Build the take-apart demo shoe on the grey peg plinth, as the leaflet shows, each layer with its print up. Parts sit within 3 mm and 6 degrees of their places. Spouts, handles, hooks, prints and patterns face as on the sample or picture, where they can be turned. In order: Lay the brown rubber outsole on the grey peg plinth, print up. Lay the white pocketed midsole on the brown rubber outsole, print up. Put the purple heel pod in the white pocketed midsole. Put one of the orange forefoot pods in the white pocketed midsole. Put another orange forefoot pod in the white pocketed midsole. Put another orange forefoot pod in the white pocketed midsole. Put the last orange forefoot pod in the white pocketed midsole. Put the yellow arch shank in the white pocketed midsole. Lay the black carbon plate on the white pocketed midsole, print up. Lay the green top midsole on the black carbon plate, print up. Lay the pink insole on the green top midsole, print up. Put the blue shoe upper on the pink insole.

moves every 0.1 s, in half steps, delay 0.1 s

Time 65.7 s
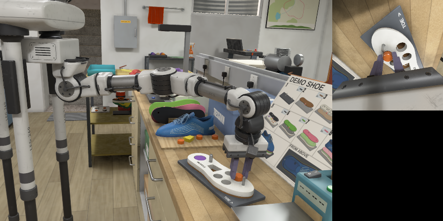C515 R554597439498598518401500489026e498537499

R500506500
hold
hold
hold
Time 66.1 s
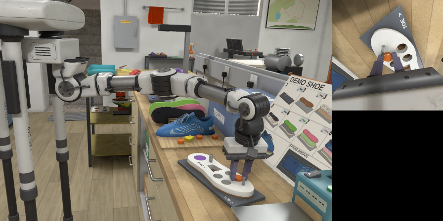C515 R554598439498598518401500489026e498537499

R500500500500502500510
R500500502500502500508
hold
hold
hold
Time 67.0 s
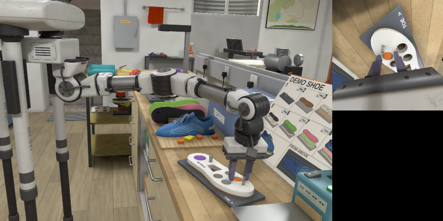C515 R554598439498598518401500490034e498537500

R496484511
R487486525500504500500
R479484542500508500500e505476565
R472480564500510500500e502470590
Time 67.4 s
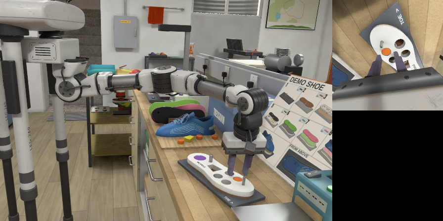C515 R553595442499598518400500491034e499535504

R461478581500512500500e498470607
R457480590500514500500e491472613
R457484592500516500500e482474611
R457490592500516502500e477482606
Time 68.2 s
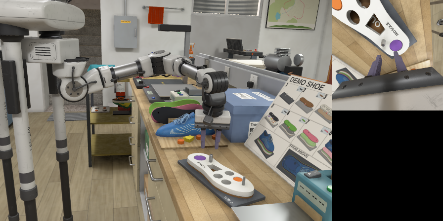C515 R537589477502598517401501511034e492525548

R454506597500516500500e447492592
R456504596500516502500e442494587
R456504594500516502500e437498584
R457506592502514500500e434498579
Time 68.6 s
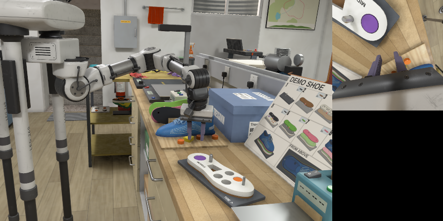C515 R527590498504599516403501523034e481523568

R458508586502514500500e434502571
R465510572500512502500e441504557
R475512553500508502500e456504539
R487512532
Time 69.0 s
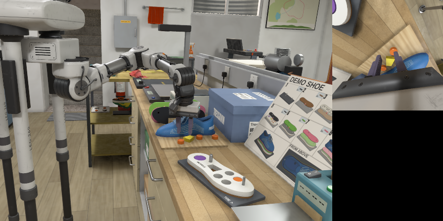C515 R519591516506598516405501532034e467524583

R493512514500502500500
R499510504
hold
hold
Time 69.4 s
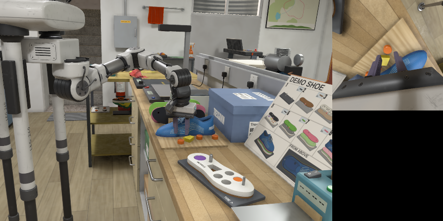C515 R517594520506599516406501535034e463525587

hold
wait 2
R498510498
R496520499
R496532499
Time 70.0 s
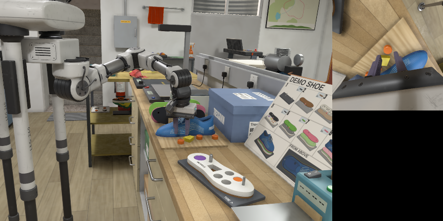C515 R517595520506598516406500534034e464525587

R498536498
R500530500
R500518500
hold
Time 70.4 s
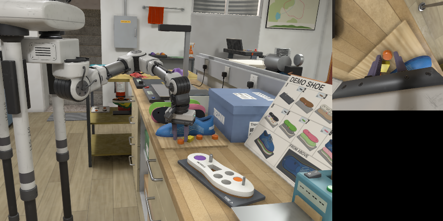C515 R516601520506598516406500535034e465529587

hold
R500500500500500502485
hold
hold
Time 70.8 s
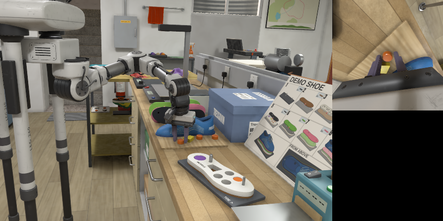C515 R516602520506599516406500535034e465529587

hold
hold
R500500500500500500492
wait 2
R502494500e500490498
R503488495
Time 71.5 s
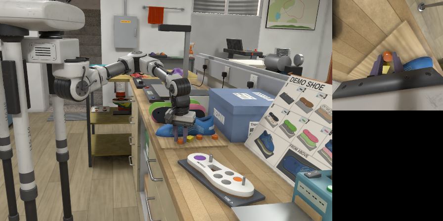C515 R516602520505599516406499535026e465529587

R506478480
R512472462
R523468437500502500500
R528470418e559486437
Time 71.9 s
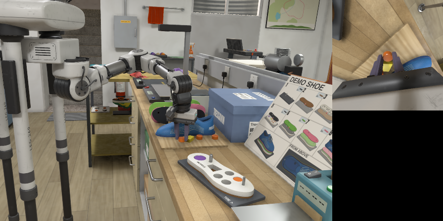C515 R518598516505599516406500534026e468527584

R533472402500502498500e565484424
R536474397500502498500e565490415
R536476395500502500500e562496412
R536478395500504500500e555498409
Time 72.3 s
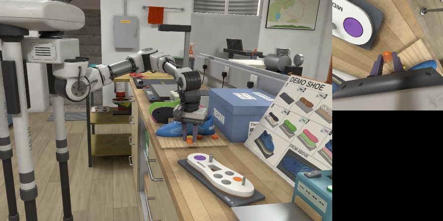C515 R524592496506598516407500536026e481524568

R534480398e548498407
R534482398e542500406
R534488400498502498500e536504408
R534496400e531510405
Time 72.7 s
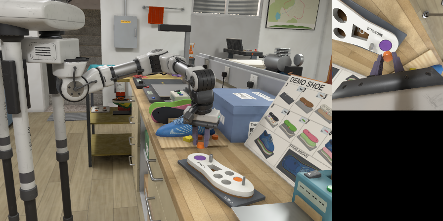C515 R532588474506598517407499537026e492524548

R536506399500502500500e526514400
R536514399500502500500e521520397
R535520402500504498500e516524398
R532524408e508524402
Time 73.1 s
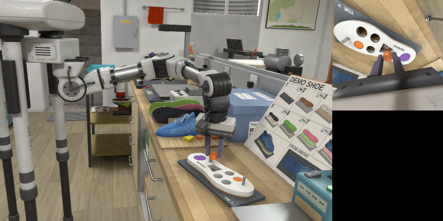C515 R539588453506598516408499539026e498527526

R526524426
R519524447
R512518471498502500500
R506514488
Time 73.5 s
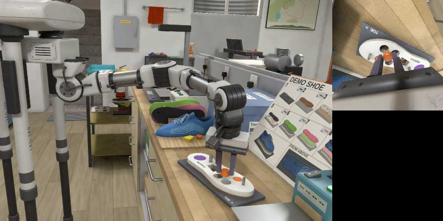C515 R544593436507598516408500540026e499532508

hold
R500502500
hold
R500502500
hold
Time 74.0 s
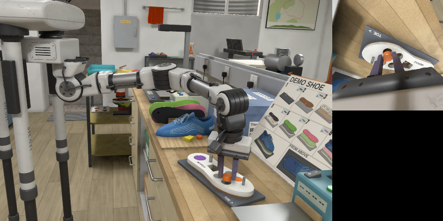C515 R545595435507599516409500541026e499533507

hold
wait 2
R497502497
R497504497
R497506497
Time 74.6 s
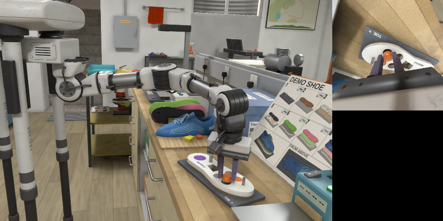C515 R544595434507599516409500541026e499534506

R498508498
R498510500
R500510500
R500508500
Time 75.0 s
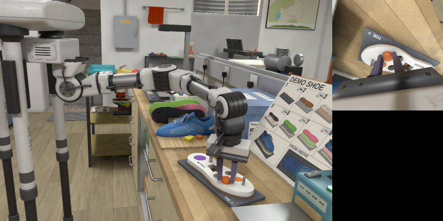C515 R544597434507599516409500541026e499535506

R500506500
hold
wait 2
R500500500500500500510
R500500500500500500508
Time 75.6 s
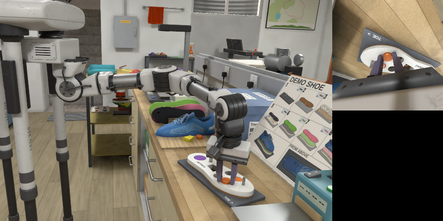C515 R544598434507599516409500541026e499535506

hold
hold
hold
hold
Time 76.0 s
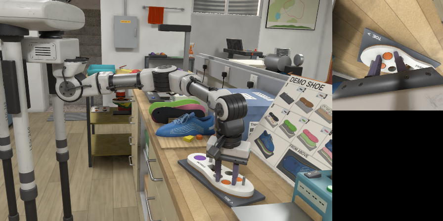C515 R544598434507599516409500541034e499535506

R500494500
R500486500
R501482504
R498486511
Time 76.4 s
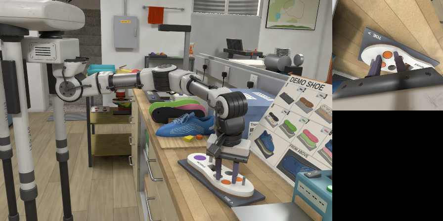C515 R544596434507599516409500541034e499535506

R498488527502500500500e498480527
R497484550
R494478573503502497500
R492478592503504497500
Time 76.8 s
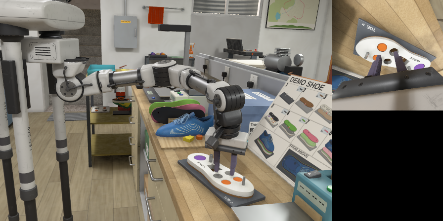C515 R544593442507598517409500541034e499531512

R492480598504504499500e490476591
R492484598504502499500e485478588
R493488596504502499500e480480585
R493494594504504499500e479486579
